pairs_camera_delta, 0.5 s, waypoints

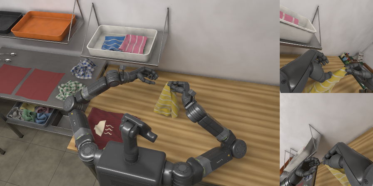R 159 -46 1229, -79 -31 52, 59 -62 52, 0, tips 14 42 126, 20 51 126, 4 49 127, -12 47 122, -27 49 109. L 78 -74 1281, 89 46 2, -38 76 -52, 31, tips 15 -24 125, 21 -70 125, 4 -70 125, -13 -70 122, -28 -72 109. Base. Camera 1293, -10 -62 -78

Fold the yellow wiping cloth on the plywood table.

R: position x=+38 y=-2 z=-29 rotation rx=-7.9 ry=-9.2 rz=-14.1 thumb thumb_x=+3 thumb_y=+26 thumb_z=-10 index index_x=+0 index_y=-15 index_z=-6 middle middle_x=+1 middle_y=-9 middle_z=-5 ring ring_x=+0 ring_y=+1 ring_z=+0 little little_x=+0 little_y=+0 little_z=+0 | L: position x=+2 y=+21 z=+35 rotation rx=+0.1 ry=-0.2 rz=+0.4 grip=+1 thumb thumb_x=+0 thumb_y=-1 thumb_z=+0 index index_x=+0 index_y=+0 index_z=+0 middle middle_x=+0 middle_y=+0 middle_z=+0 ring ring_x=+0 ring_y=+0 ring_z=+0 little little_x=+0 little_y=+0 little_z=+0 | base forward=+0 left=+1 turn_left=+0.0
